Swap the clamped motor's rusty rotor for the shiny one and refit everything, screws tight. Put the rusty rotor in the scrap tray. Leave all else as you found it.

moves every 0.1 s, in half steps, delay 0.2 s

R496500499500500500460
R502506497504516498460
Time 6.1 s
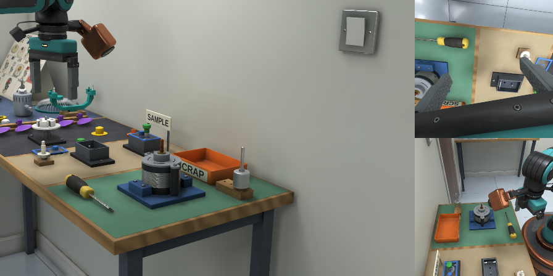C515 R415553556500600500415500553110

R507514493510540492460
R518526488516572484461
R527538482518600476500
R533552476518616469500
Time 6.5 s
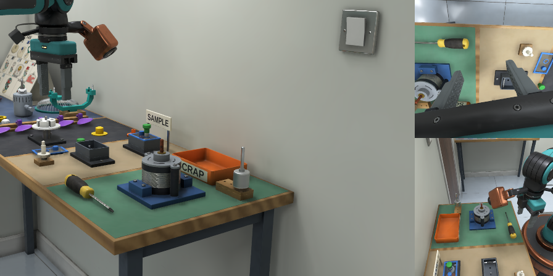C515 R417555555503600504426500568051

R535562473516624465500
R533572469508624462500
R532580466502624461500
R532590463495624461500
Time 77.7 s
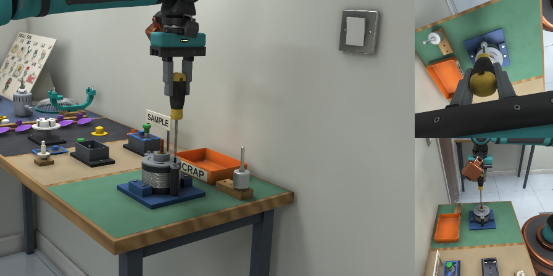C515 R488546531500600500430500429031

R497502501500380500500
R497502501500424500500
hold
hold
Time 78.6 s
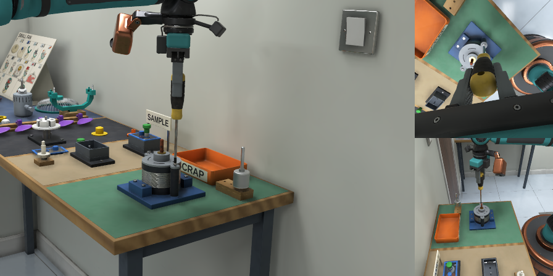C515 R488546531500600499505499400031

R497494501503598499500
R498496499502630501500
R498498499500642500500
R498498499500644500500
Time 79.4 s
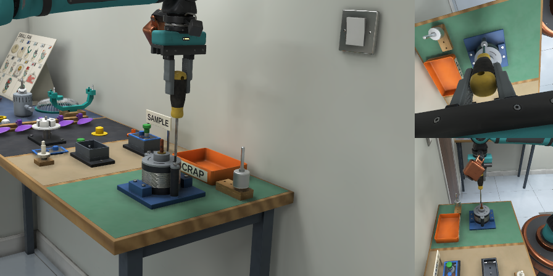C515 R489545531500600500410500456031

R497500498500646500500
R497500498500646500500
R497500498500646500500
R496498499500646500500
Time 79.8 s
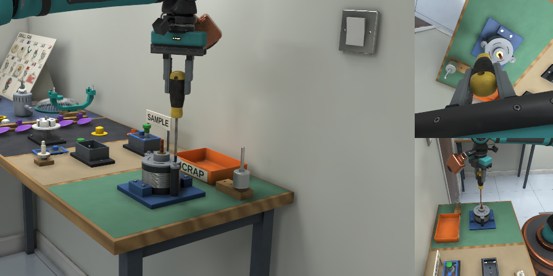C515 R489545531500600500407500537031

R496498499500646500500
R496498499498646499500
R496500499498646499500
R494500498498646499500
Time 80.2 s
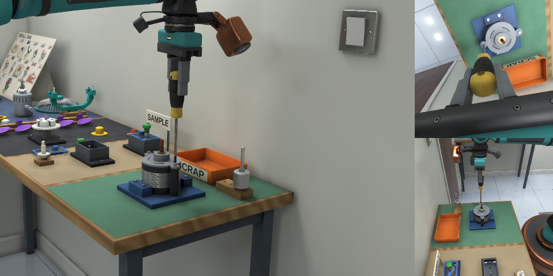C515 R488545531500600501465499594031

R494500498500644500500
R496498499500644500500
R496498499500644500500
R497498501500644500500
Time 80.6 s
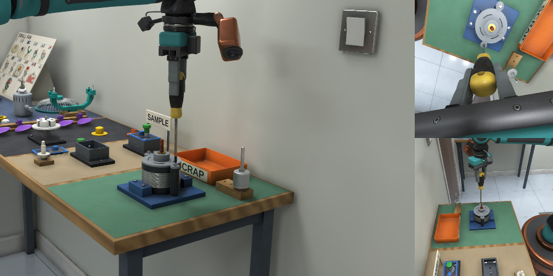C515 R488545531500600500546499589031

R496502499500642500500
R496506499502638501500
R496508499502576501500
R497506501499490502500
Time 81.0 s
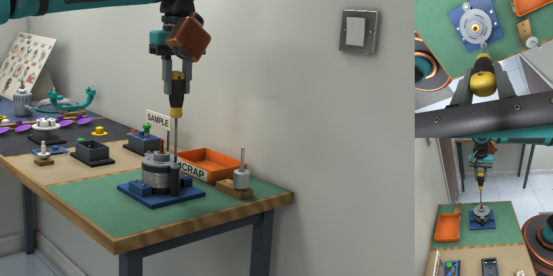C515 R488545531501600500596499527031

R498502499499410502500
R498502499499372502500
R497502498500360500500
R497502498500356500500
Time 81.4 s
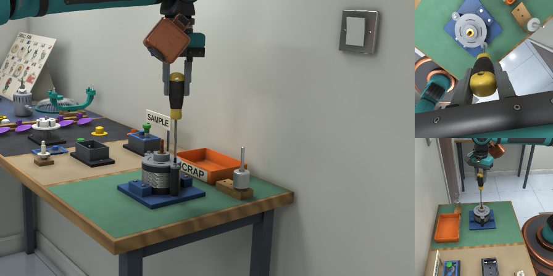C515 R488546531500600500595500530031

R497502501498356499500
R498502499498356499500
R498502499500356500500
R498502499501356498500
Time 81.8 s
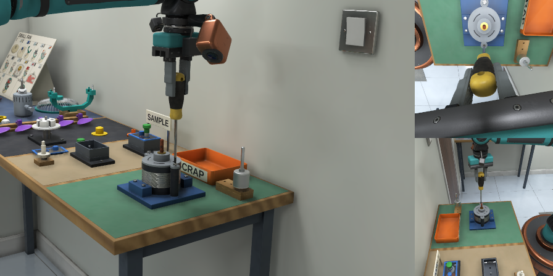C515 R488546531500600500544500590031

R498502499501356498500
R497502501501356498500
R497502501501356498500
R497502501501356498500
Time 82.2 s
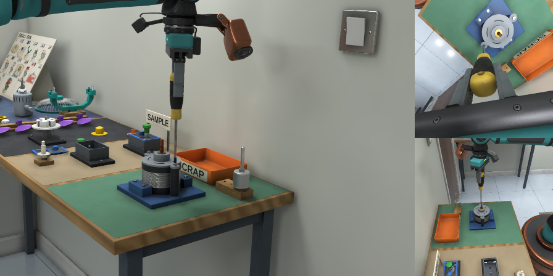C515 R488546531500600500466500594031

R499502502501356498500
R499502502500356500500
R499502502500356500500
R497502501500356500500
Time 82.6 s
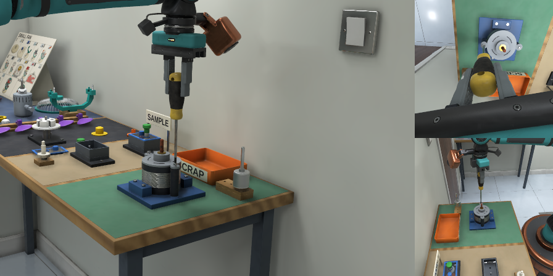C515 R488546531500600500408500540031

R497502501501356498500
R497502501501362498500
R497502501500398500500
R497502501500442500500
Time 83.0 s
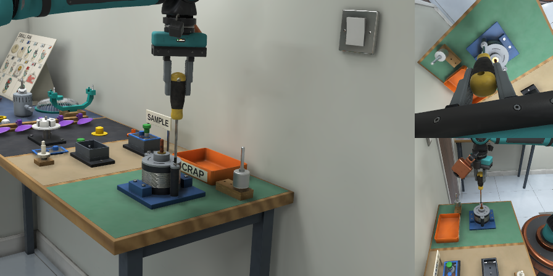C515 R488546531500600500408500460031

hold
hold
hold
hold
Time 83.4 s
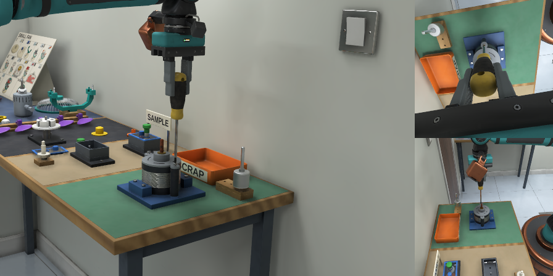C515 R488546531500600500427500431031

R497484501
R496466499502504501500
R487450498503520502500
R473450497507544504500
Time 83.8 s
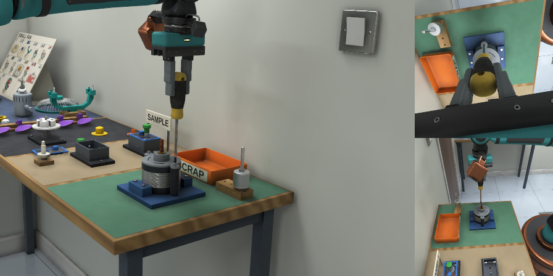C515 R488544531500600500427500431031

R456466497511580505500
R443486496516610506500
R436498496519628503500
R433504492521632502500
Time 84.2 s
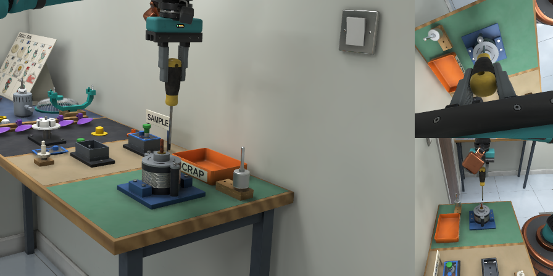C515 R483538531498600505407500462031

R438508492521632497500
R441512492521630494500
R443518491518626491500
R445522489517622489500
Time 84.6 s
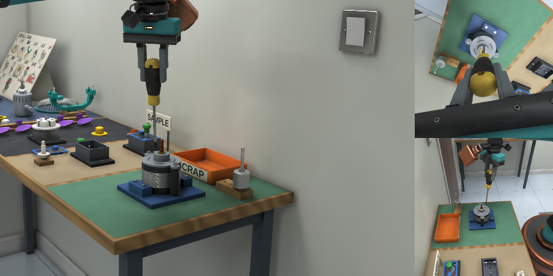C515 R473539530507599515407501536031

R446526488513618487500
R448530487510616485500
R450534486508614484500
R448540484504612483500
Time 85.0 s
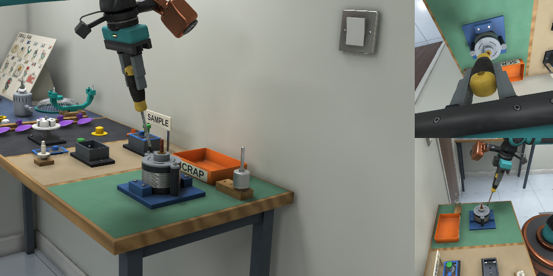C515 R466542528522597514444500583031

R447544482502612482500
R446546481499614483500
R442550478495618482500
R440554479494618484500
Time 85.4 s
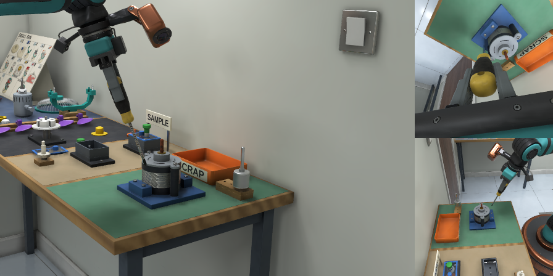C515 R457550525537593495513500599031

R444562479490606486500
R452566482492586490500
R467564488493556496500
R480554494
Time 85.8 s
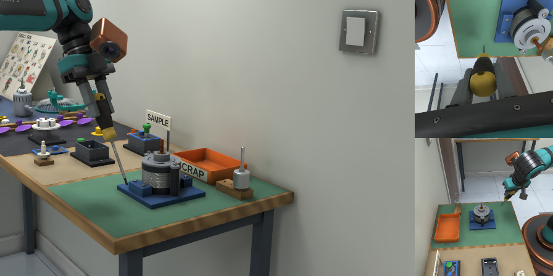C515 R448560522534589470568499574031

R492548497
R496544499
R497536501
R496524499
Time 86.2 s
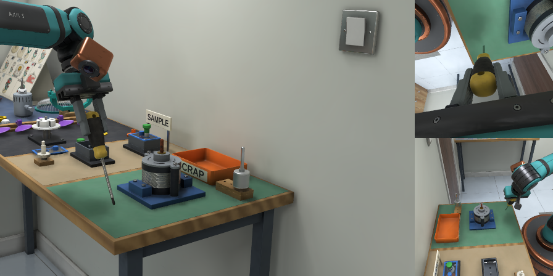C515 R446568521530588465576500565031

R497512501
hold
hold
R494502501500502500507
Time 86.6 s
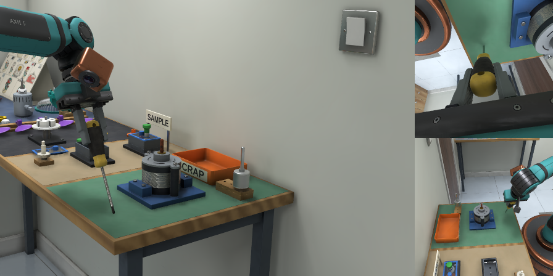C515 R446571521530588464576500565031

R486512514
R473526530502500501500
R459546547503500502507
R451564556506500506507
